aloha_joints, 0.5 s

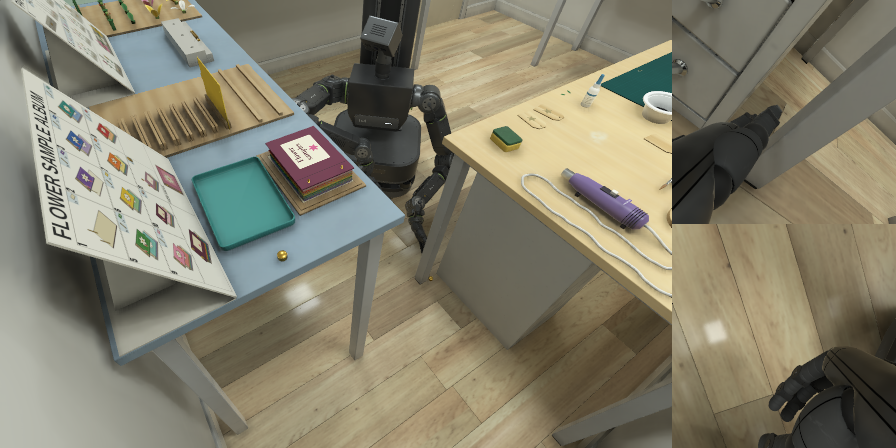R joints 102 22 -115 119 -99 50 27, 414 46 265, 27 78 -57, -18 -54 -82, 18, tips 13 24 105, 20 55 105, 5 55 105, -8 34 56, -18 33 50. L joints 8 30 -33 93 -33 -42 171, 581 224 124, 86 -46 -23, -37 -87 33, 25, tips 47 -87 62, 22 -120 81, 4 -129 86, -15 -121 82, -33 -102 74. Torso joints 51. Base. Camera 1530 57 1368, -63 -11 -77, -17 98 1
[0.147, 0.523, -0.580, 1.622, -0.570, -0.729, 2.977, 0.31, 0.047, -0.087, 0.062, 0.022, -0.120, 0.081, 0.004, -0.129, 0.086, -0.015, -0.121, 0.082, -0.033, -0.102, 0.074, 1.784, 0.390, -2.009, 2.071, -1.723, 0.879, 0.479, 0.22, 0.013, 0.024, 0.105, 0.020, 0.055, 0.105, 0.005, 0.055, 0.105, -0.008, 0.034, 0.056, -0.018, 0.033, 0.050, 0.051, 0.000, 0.000, 0.000]

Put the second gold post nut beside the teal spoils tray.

[0.158, 0.475, -0.506, 1.498, -0.618, -0.570, 3.017, 0.30, 0.047, -0.087, 0.063, 0.022, -0.120, 0.081, 0.003, -0.128, 0.085, -0.015, -0.121, 0.082, -0.034, -0.103, 0.072, 1.784, 0.390, -2.009, 2.070, -1.723, 0.879, 0.479, 0.23, 0.013, 0.024, 0.105, 0.020, 0.055, 0.105, 0.005, 0.055, 0.105, -0.008, 0.034, 0.056, -0.018, 0.033, 0.049, 0.051, 0.000, 0.000, 0.000]
